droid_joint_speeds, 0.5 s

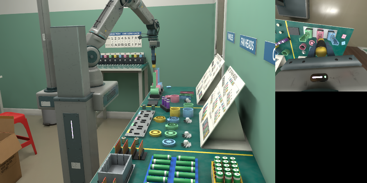R joints 51 32 24 94 -15 58 -122, 506 -290 1059, -1 0 -100, 98 19 0, 31. Torso joints 583. Base. Camera -1285 -548 1285, 95 20 -24, 20 -98 -4

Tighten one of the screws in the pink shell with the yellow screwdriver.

[0.26, 0.09, 0.36, 0.02, -0.27, 0.03, -1.34, 1.00, 0.000, 0.000, 0.000, 0.000]
